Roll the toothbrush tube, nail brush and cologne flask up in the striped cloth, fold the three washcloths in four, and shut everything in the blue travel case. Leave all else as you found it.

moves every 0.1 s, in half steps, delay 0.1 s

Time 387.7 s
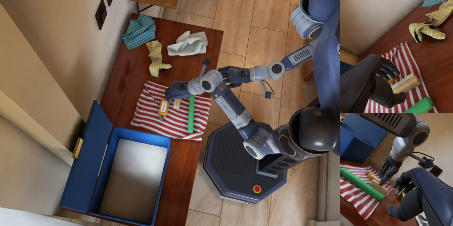C568 R551782392436577494424436494044t515518624i521576625m504576625r487577622l472579609e671743432 L509793387500600500598500481042t515482624i521425625m504425625r488425622l472422609e584770327

L501510498t500495500i500502500m500502500
L501510498t501486497i500508499m500505499
L501510498t500505501i500499500m500501500
L503510499
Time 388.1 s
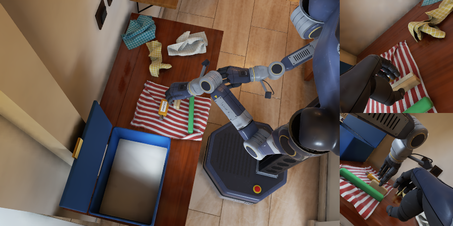C568 R551782392436577494424436494044t515518624i521576625m504576625r487577622l472579609e671743432 L509795387500600500598500481028t515472624i521430625m504429625r488428622l472426609e584770326

L503510499
L501510498
L501510498
L501510498
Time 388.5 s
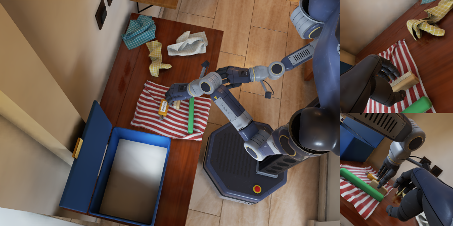C568 R551782392436577494424436494044t515518624i521576625m504576625r487577622l472579609e671743432 L509798387500600500598500481033t515477624i521429625m504429625r488428622l472426609e585771325

L503508499
hold
hold
hold
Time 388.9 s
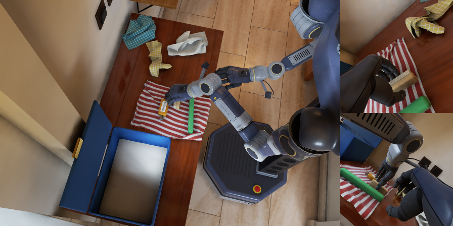C568 R551782392436577494424436494044t515518624i521576625m504576625r487577622l472579609e671743432 L509800387500600500598500481033t515477624i521429625m504429625r488428622l472426609e585771325

Lt500497500i500501500m500502500r500503500l500502500
Lt500495500i500504500m500504500r500506500l500505500
hold
Lt500495500i500504500m500504500r500506500l500505500
Lt500496500i500504500m500504500r500506500l500505500
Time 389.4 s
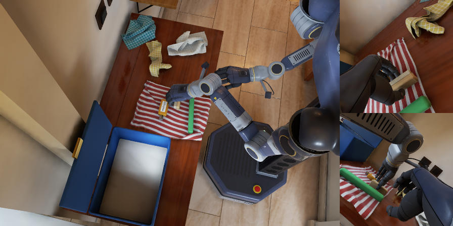C568 R551782392436577494424436494044t515518624i521576625m504576625r487577622l472579609e671743432 L509800387500600500598500481026t515473624i521432625m504432625r488433622l472430610e585771325

Lt499500500m500504500r500506500l500506500
Lt500497499i500499500m500499500r500501499l500503500
Lt500490497i500502499m500500499r500501499
Lt501483495i500505498m500501499
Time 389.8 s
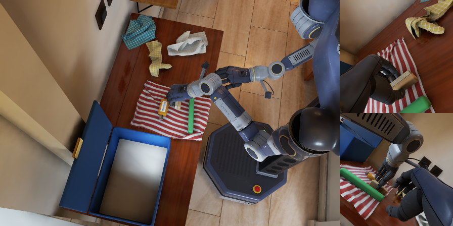C568 R551782392436577494424436494044t515518624i521576625m504576625r487577622l472579609e671743432 L509800387500600500598500481024t515474625i521434625m504435625r487437622l472436610e585771325

Lt501482495i500508498m500504499
Lt500484496i500509498r500503499
Lt500485496m500505499
hold
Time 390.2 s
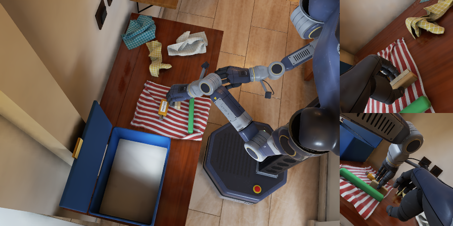C568 R551782392436577494424436494044t515518624i521576625m504576625r487577622l472579609e671743432 L509800387500600500598500481021t516470624i521433625m504434625r487436622l472436610e585771325

hold
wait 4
L500484496
L498472490
L496480480500502500500
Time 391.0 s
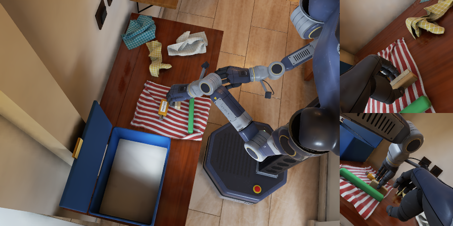C568 R551782392436577494424436494044t515518624i521576625m504576625r487577622l472579609e671743432 L509798387500600500598500481021t516470624i521433625m504435625r487436622l472436610e585771325

L492492470
L490498465500502500500
L489498466500504500500
L489500466
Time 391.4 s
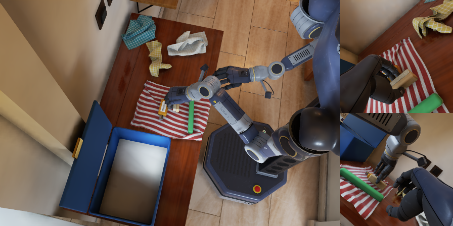C568 R551782392436577494424436494044t515518624i521576625m504576625r487577622l472579609e671743432 L507796381500600500598500480021t516470624i521433625m504435625r487436622l472436610e585771323

L491500467500502500500t499485495m500504498
L494500480
hold
L503498499
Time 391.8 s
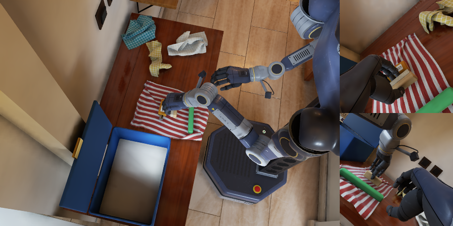C568 R551782392436577494424436494044t515518624i521576625m504576625r487577622l472579609e671743432 L505796375500600500598500478021t516470624i521433625m504435625r487436622l472436610e586772321

L503498499
hold
L501502498
L501506498
L501508498
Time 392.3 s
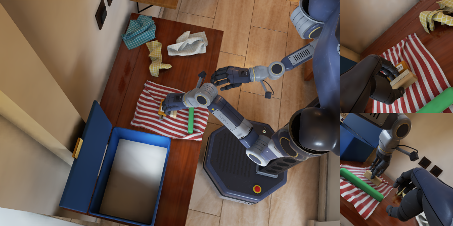C568 R551782392436577494424436494044t515518624i521576625m504576625r487577622l472579609e671743432 L505796375500600500598500478021t516470624i521433625m504435625r487436622l472436610e586772321

L503508499
L503508499
L501508498
L501508498
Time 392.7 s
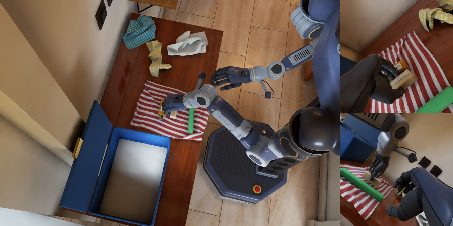C568 R551782392436577494424436494044t515518624i521576625m504576625r487577622l472579609e671743432 L505798375500600500598500478021t516470624i521433625m504435625r487436622l472436610e586772320

L501508498
hold
hold
hold
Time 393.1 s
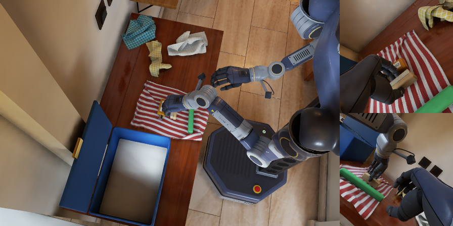C568 R551782392436577494424436494044t515518624i521576625m504576625r487577622l472579609e671743432 L505800375500600500598500478021t516470624i521434625m504435625r487436622l472436610e587772319

L503500499t499492498i500505499m500502499r501501500
L505500498t500499500i500501500m500500501r500501500
Lt500501500i500498500m500499500r500498500l500498500
L503498497t500502500i500497500m500497500r500497500l500497500
Lt500502500i500497500r500497500l500496500
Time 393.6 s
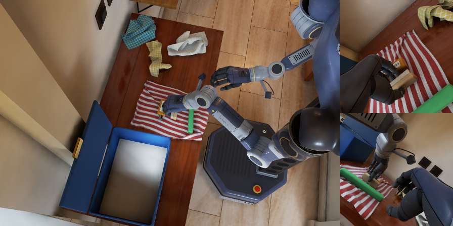C568 R551782392436577494424436494044t515518624i521576625m504576625r487577622l472579609e671743432 L505800375500600500598500478024t516472624i521433625m504434625r487436622l472436610e587772319

Lm500498500r500498500
Lt500503500i500501500r500497500l500497500
Li500501500
L502498501
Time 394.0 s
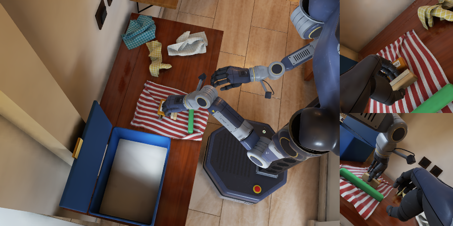C568 R551782392436577494424436494044t515518624i521576625m504576625r487577622l472579609e671743432 L505800374500600500598500478029t516474624i521431625m504432625r487432622l472431610e587772319

L503488499m500499500
L501480498
L501476498m500501500
L503476499m500501500r500499500l500496500
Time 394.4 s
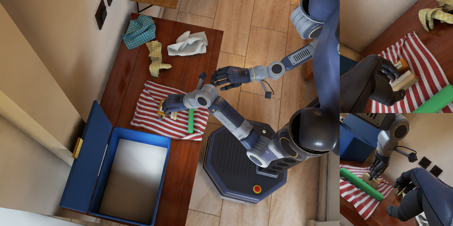C568 R551782392436577494424436494044t515518624i521576625m504576625r487577622l472579609e671743432 L506797374500600500598500478030t516476624i521431625m504431625r487431622l472430610e587772319

Lm500499500l500497500
L500496500t499501500
hold
L501498498i500499500
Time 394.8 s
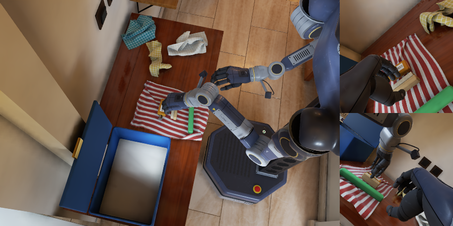C568 R551782392436577494424436494044t515518624i521576625m504576625r487577622l472579609e671743432 L505794375500600500598500478031t515476624i521431625m504430625r487430622l472428610e586772320

Lt500504500i500495500m500496500r500496500l500496500
L496500498t500512500i500487500m500488500r500489500l500488500
L491500500t500520500i500480500m500480500r501484500l501483499
L488500501t500524500i500477500m500480501r500476500l500481496
L488500501t500519500i500485500m500481500r500481500l500486496
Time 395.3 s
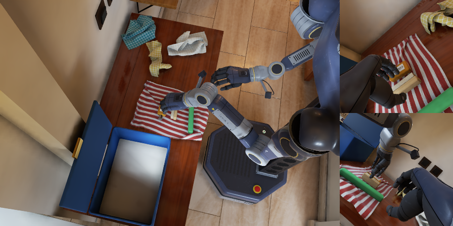C568 R551782392436577494424436494044t515518624i521576625m504576625r487577622l472579609e671743432 L504794375500600500598500478053t515487625i521418626m504419625r487420622l472416610e585771321

L490500502t500512500i500490500r500487499l500492497
L490500502i500495500l500496499
L488500501l500497499
L488500501
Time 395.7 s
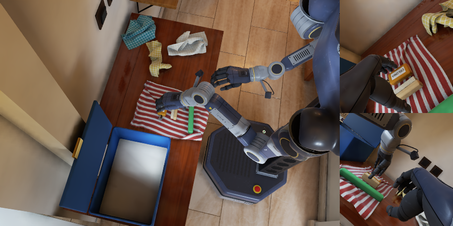C568 R551782392436577494424436494044t515518624i521576625m504576625r487577622l472579609e671743432 L502795375500600500598500478092t515507625i521400626m504400625r488400622l472402606e584771323

L490500502
L490498502
hold
hold
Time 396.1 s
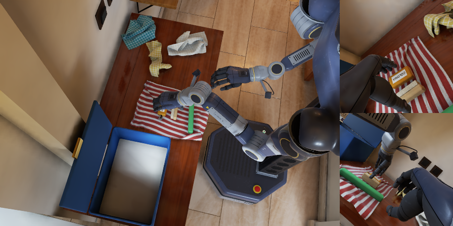C568 R551782392436577494424436494044t515518624i521576625m504576625r487577622l472579609e671743432 L499795376500600500598500478092t515507625i521400626m504400625r488399621l472400605e582771325

L501500498
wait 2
L503504499
L503508499
L503510499
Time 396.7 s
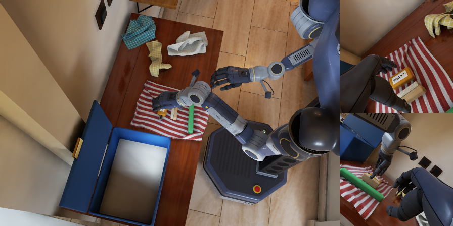C568 R551782392436577494424436494044t515518624i521576625m504576625r487577622l472579609e671743432 L499795376500600500598500478092t515507625i521400626m504400625r488399621l472400604e582771325

L503510499
L501510498
L501510498
L501510498
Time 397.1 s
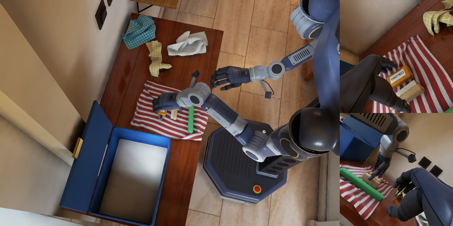C568 R551782392436577494424436494044t515518624i521576625m504576625r487577622l472579609e671743432 L499798376500600500598500478092t515507625i521400626m504400625r488399621l472400604e583771324

L503510499
L503510499
L501510498
L501510498
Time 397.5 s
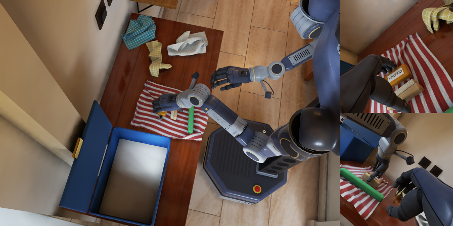C568 R551782392436577494424436494044t515518624i521576625m504576625r487577622l472579609e671743432 L499800376500600500598500478092t515507625i521400626m504400625r488399621l472400604e583771323

L501506498
hold
L503500499
hold
Li500501500m500502500r500502500l500499500
